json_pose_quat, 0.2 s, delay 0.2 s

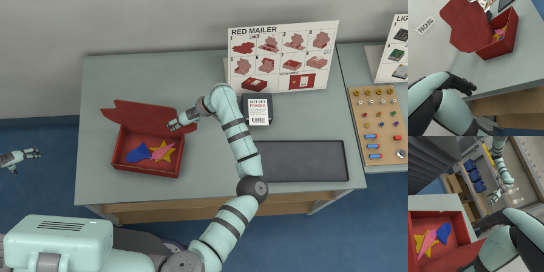R 538 -142 254, 12 22 -97, -50 86 14, 81, tips 13 -9 104, 18 86 105, 3 88 105. L 350 391 150, 7 -6 -100, -75 66 -9, 81, tips 12 9 104, 18 -87 105, 3 -88 105. Base. Camera 70 -272 1395, 36 5 -93, 15 -99 1
{"right": {"position": [0.538, -0.142, 0.254], "rotation": [0.087, -0.251, 0.959, 0.094], "gripper": 0.081, "thumb": [0.013, -0.009, 0.104], "index": [0.018, 0.086, 0.105], "middle": [0.003, 0.088, 0.105]}, "left": {"position": [0.350, 0.391, 0.150], "rotation": [0.017, -0.412, 0.910, -0.042], "gripper": 0.081, "thumb": [0.012, 0.009, 0.104], "index": [0.018, -0.087, 0.105], "middle": [0.003, -0.088, 0.105]}, "base": [0.000, 0.000, 0.000]}

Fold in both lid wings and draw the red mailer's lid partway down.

{"right": {"position": [0.537, -0.141, 0.256], "thumb": [0.013, -0.008, 0.104], "index": [0.018, 0.087, 0.105], "middle": [0.003, 0.088, 0.106]}, "left": {"position": [0.350, 0.391, 0.152], "gripper": 0.080, "index": [0.017, -0.087, 0.105]}}
